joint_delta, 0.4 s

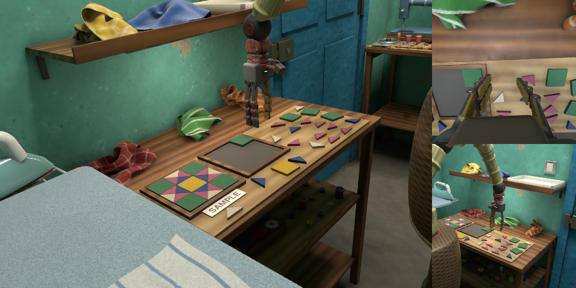R joints -10 37 29 80 1 34 2, 650 110 827, 0 1 -100, 12 -99 -1, 63. Torso joints 261. Camera -150 893 1273, 72 -54 -43, -63 -77 -9

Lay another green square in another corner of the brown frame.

R588501501497494504424500
